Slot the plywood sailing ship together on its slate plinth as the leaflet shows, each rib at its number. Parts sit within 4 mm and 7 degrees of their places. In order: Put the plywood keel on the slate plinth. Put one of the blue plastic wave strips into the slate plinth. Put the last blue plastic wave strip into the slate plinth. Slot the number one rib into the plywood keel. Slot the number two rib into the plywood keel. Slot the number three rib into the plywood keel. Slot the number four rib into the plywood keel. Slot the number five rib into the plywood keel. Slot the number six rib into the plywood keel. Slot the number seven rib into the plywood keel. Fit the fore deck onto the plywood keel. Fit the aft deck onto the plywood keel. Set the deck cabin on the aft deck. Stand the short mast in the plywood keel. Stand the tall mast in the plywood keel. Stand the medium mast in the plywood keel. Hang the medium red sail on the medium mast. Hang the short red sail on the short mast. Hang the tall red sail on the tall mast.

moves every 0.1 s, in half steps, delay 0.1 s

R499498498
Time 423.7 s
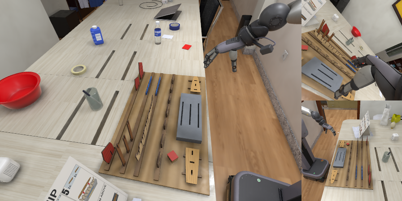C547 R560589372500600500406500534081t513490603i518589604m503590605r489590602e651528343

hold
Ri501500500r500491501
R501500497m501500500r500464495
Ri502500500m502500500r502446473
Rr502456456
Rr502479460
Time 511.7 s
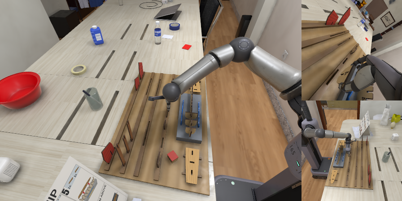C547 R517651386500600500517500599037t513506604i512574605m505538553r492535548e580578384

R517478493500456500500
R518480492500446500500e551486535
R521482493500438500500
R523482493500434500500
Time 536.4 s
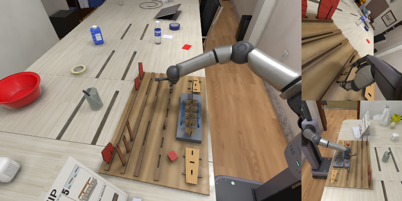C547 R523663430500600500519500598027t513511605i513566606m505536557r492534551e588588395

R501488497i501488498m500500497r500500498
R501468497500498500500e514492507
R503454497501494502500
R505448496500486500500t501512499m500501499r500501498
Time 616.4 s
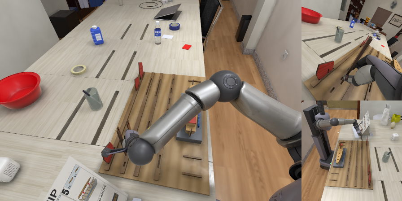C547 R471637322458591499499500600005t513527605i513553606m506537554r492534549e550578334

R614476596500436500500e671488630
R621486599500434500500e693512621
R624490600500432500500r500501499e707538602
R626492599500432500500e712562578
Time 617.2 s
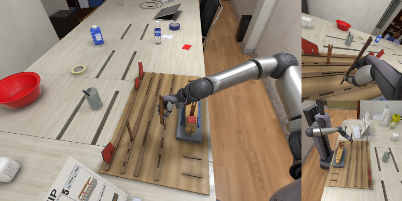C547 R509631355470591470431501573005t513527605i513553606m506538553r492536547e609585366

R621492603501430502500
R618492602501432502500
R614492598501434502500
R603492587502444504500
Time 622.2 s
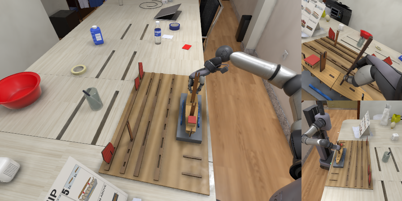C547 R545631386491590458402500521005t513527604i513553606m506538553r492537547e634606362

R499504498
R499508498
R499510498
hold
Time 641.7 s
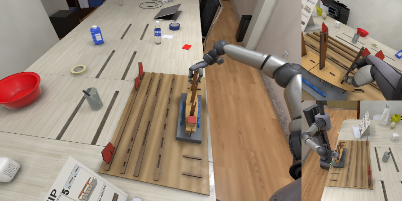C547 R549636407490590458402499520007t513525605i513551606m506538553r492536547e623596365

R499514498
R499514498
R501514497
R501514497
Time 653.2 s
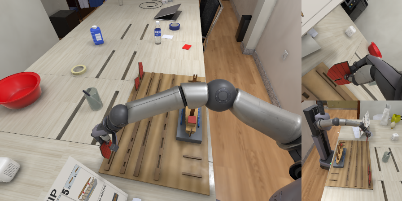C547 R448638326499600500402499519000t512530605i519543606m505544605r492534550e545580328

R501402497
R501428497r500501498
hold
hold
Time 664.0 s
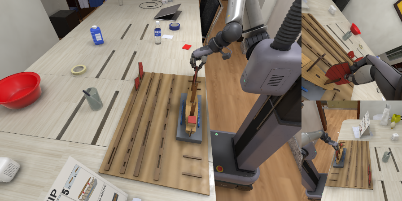C547 R548613405496600502404496528000t512531605i520542606m505545606r492536547e598543465

hold
hold
hold
hold
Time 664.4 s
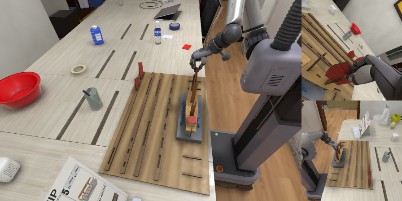C547 R548614405496600502404496528000t512531605i520542606m505545606r492536547e598543464

R501504497
R501510497
R501514497
R501514497503502501500
R501514497m500495497
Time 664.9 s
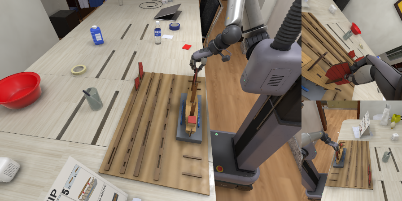C547 R548615405496600502404496528000t512531605i520542606m505545606r492536547e598543464

R501514497503502501500
R501512497
R499510498
R499508498
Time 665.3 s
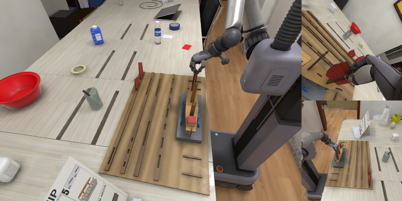C547 R548618405495600503404495529000t513531605i520542606m505544605r492536547e597543462

hold
hold
hold
R501498497t503513495i498491496m500496498
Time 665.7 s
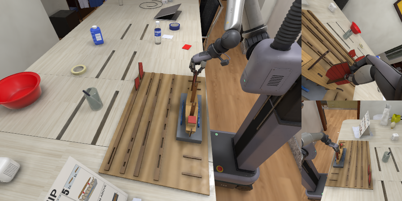C547 R548619405495600503404495529000t513531605i520542606m505544605r492536547e596543461

R499496498t501506498i499496498m500498499
Rt500499500i500501500m500501500e495502504
Rt500498500i500502500m500502500
Rt500497500i500503500m500503500
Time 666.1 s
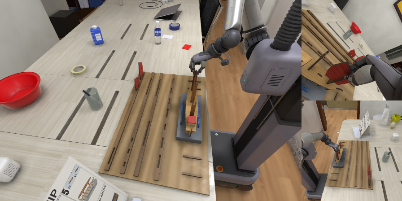C547 R548618405495600503404495529003t512529605i520543606m505545606r492536547e596543461

Rt500497500i500504500m500504500
Rt500492500i500513500m500509500r500499503
Rt500494500i500512500m500510500r500499504
Rr500499504
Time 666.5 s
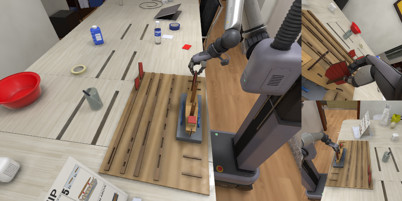C547 R548618405495600503404495529015t512524605i520551606m505552605r492535548e595543462

Rr500499505
Rm500501500r500499504
R503500507t500494500i500506500m500506500r500499504
R506500526t500492500i500508500m500508500
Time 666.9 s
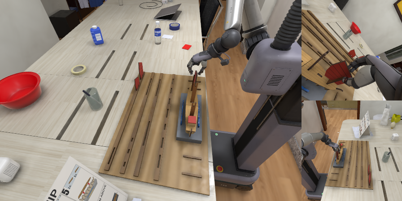C547 R548618405495600503404495529024t512521605i520557605m505558606r492534554e595543462

R502502551
R493504577
R473512585499498498500e523542581
R446520583499496498500
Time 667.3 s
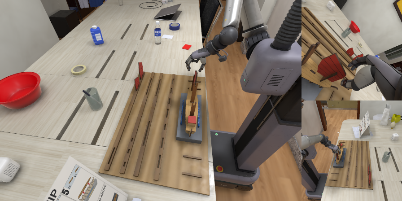C547 R548619414495600503404495529039t512514605i520565606m505565606r492534555e599545468

R414528570498496496500
R385534557499496498500
R366540547499496498500e440542508
R355542541499494498500e429544495
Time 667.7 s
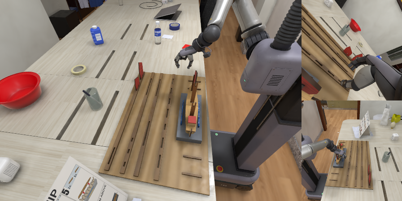C547 R534623425497600502404497527039t512514605i520565606m505565606r492534555e598552478

R350544541499494498500e424548488
R348544540499494498500e422550480
R349544539499494498500e421554472
R349542537499494498500e419560467
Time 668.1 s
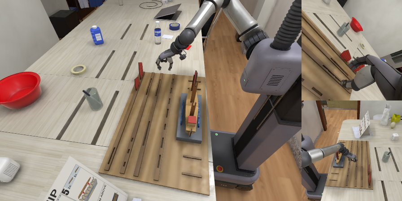C547 R509630432499600501403499524039t512513605i520565605m505565606r492534555e586560476

R350542536500494500500e419570462
R354540535498494501500
R368538531
R387534525498496501500
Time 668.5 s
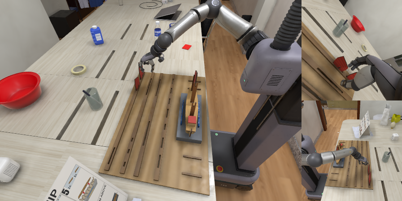C547 R485638439501600500402501520039t512513605i520565606m505565606r492534555e573570470

R414530516
R442524507
R467518503
hold
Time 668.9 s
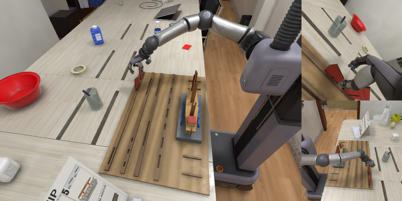C547 R471643442501600500402501519039t512513605i520565605m505565606r492534555e564581463

hold
hold
hold
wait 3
R503496497
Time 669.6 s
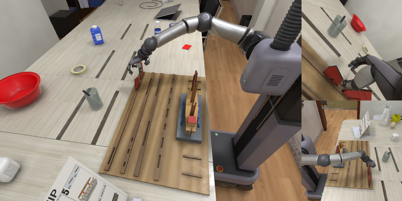C547 R470644442501600500402501519039t512513605i520565606m505565606r492534555e563583462

hold
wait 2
R500512496t501507500i500495500m500494500
R500528496
R500546494501498502500i500494500m500494500
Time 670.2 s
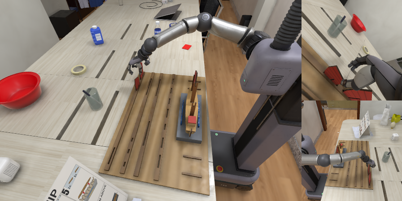C547 R470645442501600500402501519034t512516605i520563606m505563606r492534555e563583462

R502554495t500505500i500494500m500494500
R503552497t500505500i500494500m500494500e494528502
R503540497i500494500m500494500
R502526499t500505500i500494500m500494500
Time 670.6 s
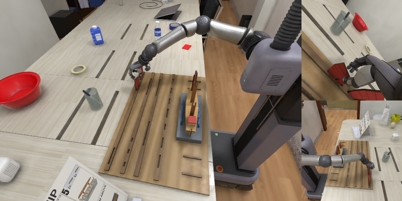C547 R470653441500600500402500518020t513523605i520556606m505555606r492534555e562586461

Rt500505500i500494500m500494500
Rt500505500i500494500m500494500
Rt500505500i500494500m500494500
Rt500505500i500494500m500494500
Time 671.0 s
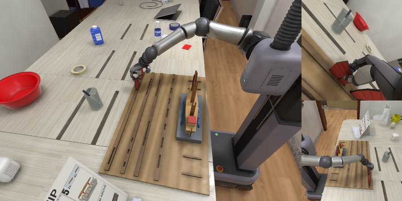C547 R470656441500600500402500518008t513528605i520549606m505548606r492534555e561589461

Rt499506500i500494500m500494500
Rt500502499i499497499m500498499
Rt500507497i499496498m499497497r500500499
Rt501513495i498495497m499495496r500500498
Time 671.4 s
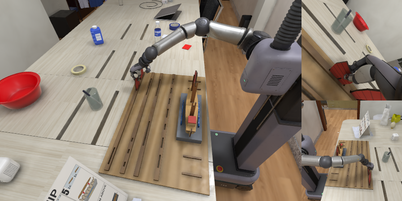C547 R470655441500600500402500518002t513530605i520544606m506545606r492534555e561589461

Rt502516494i498494497m499493496r500500497
hold
Rr500500498
R501486497r500500498
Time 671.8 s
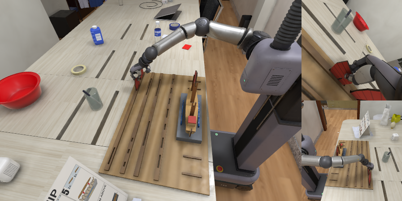C547 R470656441500600500402500518000t513532604i520545605m505544605r492534552e561589461

R501468497r500500498
R503440497
R506410493r500500498
R516392482
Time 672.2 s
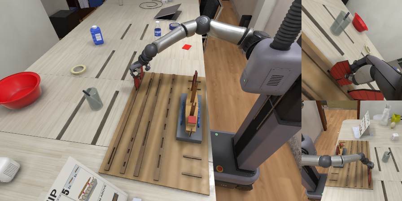C547 R470650441500600500402500518000t513532604i519545605m505544605r492534550e562587462

R531388465
R552400442t501514495i499493497r500501498e531430507
R574418417e534428503
R590434398e535428496
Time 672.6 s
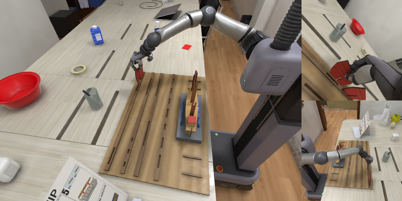C547 R475633435500600500402500518000t513532604i520545605m505544605r492534548e565576462

R600446387e535428485
R604452381r500501499e532432474
R608454379502500499500e531436465
R608456379e528440458
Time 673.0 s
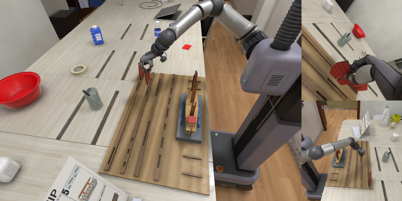C547 R491624417499600500402499518000t513532604i520544605m505544605r492535547e571564461

R608456379e528444452
R606456380e525448446
R606456380e525452440
R608456379502500499500e526456433
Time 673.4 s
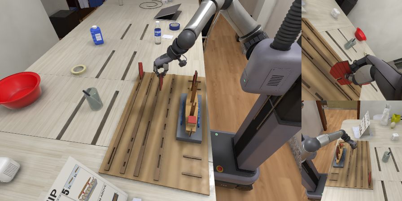C547 R509617398499600501402499518000t513532604i520544605m505544605r492536547e576555453

R608458379e526460428
R605458383e528466426
R602460386500500500500e529470423
R591464397e526476428
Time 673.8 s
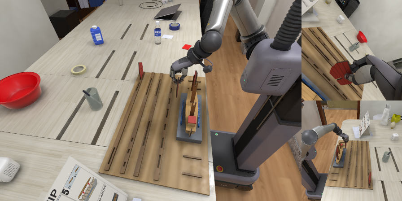C547 R526610378499600502402499518000t513532604i520544605m505544605r492536547e580548442

R578472411500500500500e523484436
R558484432e516490450
R540496455e510496466
R522502476
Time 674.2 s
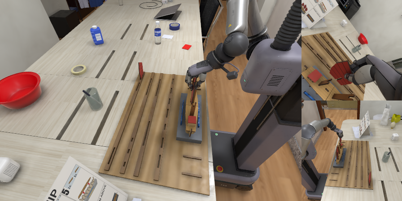C547 R538606365499600502402499518000t513532604i520544605m505544605r492536547e584544431

R511502489
hold
hold
hold
hold
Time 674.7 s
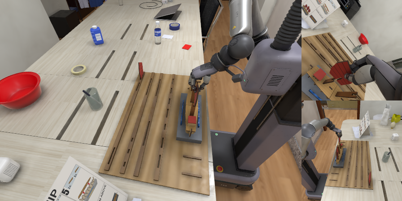C547 R540606362499600502402499518000t513532604i520544605m505544605r492536547e585544429

R500500500
R499502503
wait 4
R502502499501502502500
R502506499499504503500
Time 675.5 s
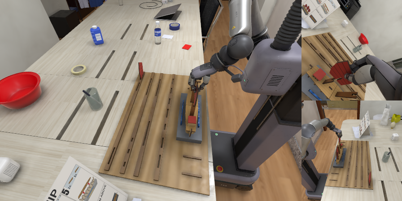C547 R540607363499600501402499518000t513532604i520544605m505544605r492536547e585544429

R500510500499506503500
R500514500
R500514500
R500514500
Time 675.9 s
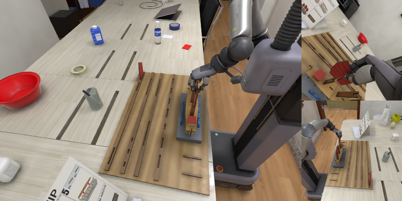C547 R540608363498600501402498521000t513532604i520544605m505544605r492536547e585544428

R502514499
R502516499
R502516499
R500514500
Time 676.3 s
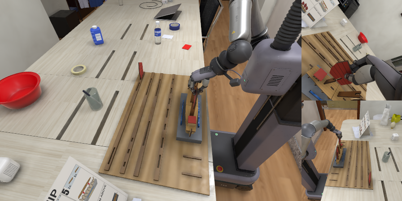C547 R540610363498600501402498521000t513532604i520544605m505544605r492536547e585544427

R500514500
R500514500
R500516500
R500514500
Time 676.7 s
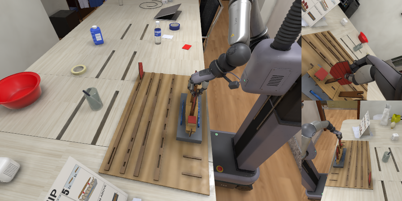C547 R540613363498600501402498521000t513532604i520544605m505544605r492536547e585545427

R500514500
R500514500498500501500m500494497r500501500
R500512500
hold
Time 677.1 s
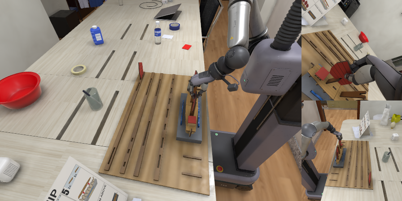C547 R540616363498600501402498521000t513532604i520544605m505544605r492536547e584545426

hold
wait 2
R502500499
R503500497502502499500
R503504497e494506496
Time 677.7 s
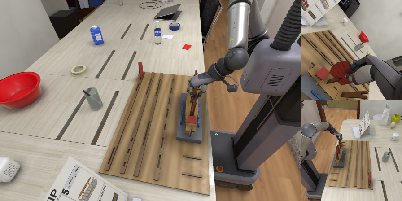C547 R540617363498600500402498521000t513532604i520544605m505544605r492536547e584545426

R501508497
R500512500500502500500
R500514500
R502514499500500500500
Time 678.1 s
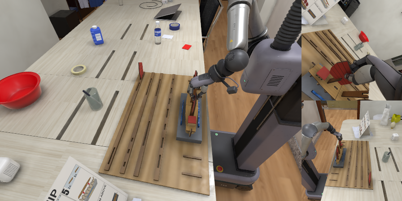C547 R540618363498600501403498522000t513532604i520544605m505544605r492536547e583546425

R502516499500498500500
R502516499500496500500
R500514500500496500500
R500514500500494500500
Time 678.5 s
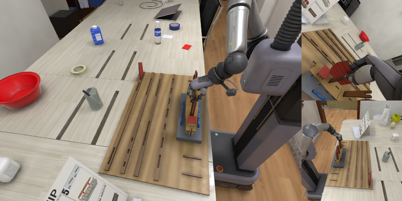C547 R540620363498600501402498522000t513532604i520544605m505544605r492536547e583547425

R500514500
R502512499
R502510499
hold
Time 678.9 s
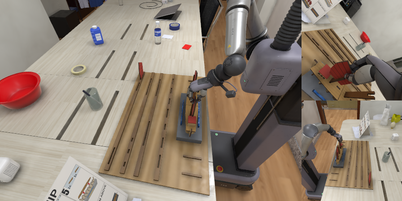C547 R540623363498600501402498519000t513532604i520544605m505544605r492536547e582547424

hold
Rt502515494
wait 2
Rt501508498i499496499m500497499
R500498500t500501500i500499500m500499500
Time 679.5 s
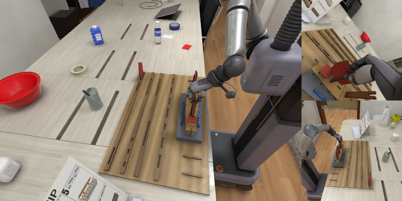C547 R540623363498600501402498519001t513532604i520545605m506545605r492536547e582547424

Rt500498500i500501500m500501500
Rt500497500i500502500m500502500
Rt500497499i500504499m500504499
Rt500493500i500508500m500509500r500499502
Ri500509500m500509500r500498505
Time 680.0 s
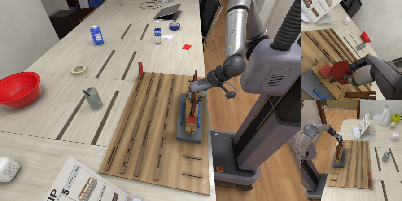C547 R540623363498600501402498519007t513528604i520548605m506548605r492536547e582547424

Rm500507500r500498505
Rr500498505
Rr500499504
R501494508t500493500i500507500m500507500r500500503
